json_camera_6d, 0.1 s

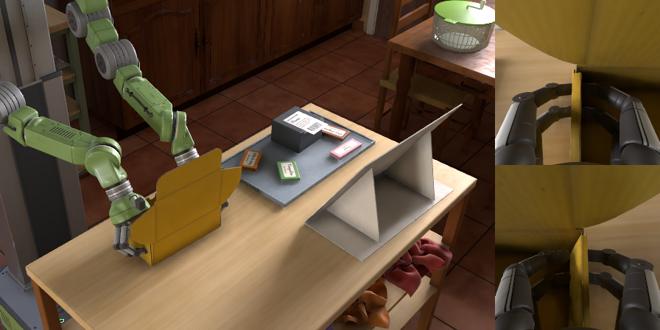R -236 210 1482, 41 90 12, -72 40 -57, 18, tips 18 -17 128, 18 17 128, -18 17 128, -18 -18 129. L -88 130 1595, 41 91 11, -73 39 -56, 5, tips 20 10 128, 18 -11 132, -18 -11 131, -18 9 130. Base. Camera 1068, 3 -81 -59
{"right": {"position": [-0.236, 0.210, 1.482], "rotation": [0.565, -0.152, -0.811, -0.716, 0.397, -0.574], "gripper": 0.018, "thumb": [0.018, -0.017, 0.128], "index": [0.018, 0.017, 0.128], "middle": [-0.018, 0.017, 0.128], "ring": [-0.018, -0.018, 0.129]}, "left": {"position": [-0.088, 0.130, 1.595], "rotation": [0.550, -0.148, -0.822, -0.730, 0.393, -0.559], "gripper": 0.005, "thumb": [0.020, 0.010, 0.128], "index": [0.018, -0.011, 0.132], "middle": [-0.018, -0.011, 0.131], "ring": [-0.018, 0.009, 0.130]}, "base": [0.000, 0.000, 0.000]}

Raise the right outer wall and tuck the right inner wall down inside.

{"right": {"position": [-0.242, 0.214, 1.485], "rotation": [0.572, -0.139, -0.809, -0.716, 0.396, -0.574], "gripper": 0.011, "thumb": [0.018, -0.016, 0.127], "index": [0.018, 0.012, 0.125], "middle": [-0.018, 0.011, 0.125], "ring": [-0.018, -0.011, 0.126]}, "left": {"position": [-0.086, 0.130, 1.594], "rotation": [0.555, -0.150, -0.818, -0.728, 0.389, -0.565], "gripper": 0.000, "thumb": [0.019, -0.004, 0.117], "index": [0.018, 0.006, 0.125], "middle": [-0.018, 0.009, 0.120], "ring": [-0.018, -0.011, 0.111]}, "base": [0.000, 0.000, 0.000]}
